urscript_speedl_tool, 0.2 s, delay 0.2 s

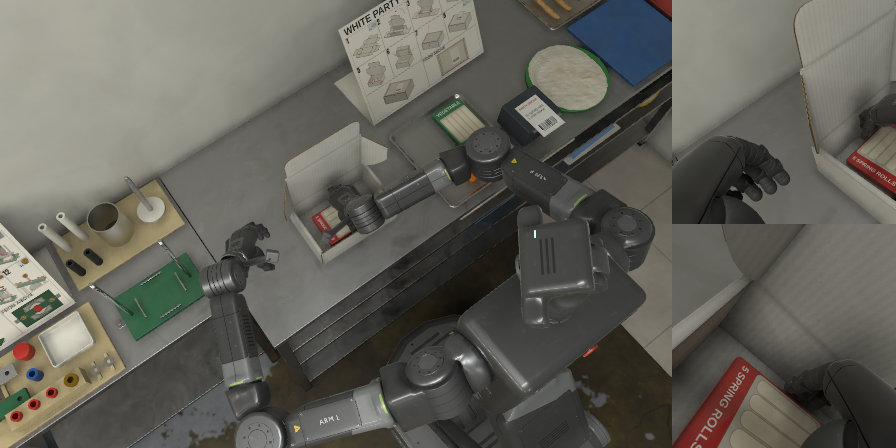R -50 1410 648, 7 100 5, -56 0 83, 96, tips 16 -8 124, 21 106 124, 5 106 125, -13 105 121, -28 106 101. L -222 1258 494, 33 94 11, 24 4 -97, 64, tips 15 -7 124, 21 -86 125, 4 -86 126, -12 -86 121, -28 -89 109. Base. Camera 2261, -5 91 40, 100 5 0

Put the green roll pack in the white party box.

speedl(in_tool([-0.035, -0.019, -0.205, -0.01, -0.01, -0.04]), a=5) # right
rq_move(0) # right
set_thumb([0.000, -0.020, -0.010]) # right
set_index([-0.001, -0.010, 0.005]) # right
set_middle([0.000, 0.000, 0.000]) # right
set_ring([0.000, 0.010, -0.005]) # right
set_little([0.000, 0.000, 0.000]) # right
speedl(in_tool([0.000, 0.000, 0.000, 0.00, 0.00, 0.00]), a=5) # left
rq_move(85) # left
set_thumb([0.000, 0.000, 0.000]) # left
set_index([0.000, 0.000, 0.000]) # left
set_middle([0.000, 0.000, 0.000]) # left
set_ring([0.000, 0.000, 0.000]) # left
set_little([0.000, 0.000, 0.000]) # left
set_base([0.000, 0.000, 0.00])
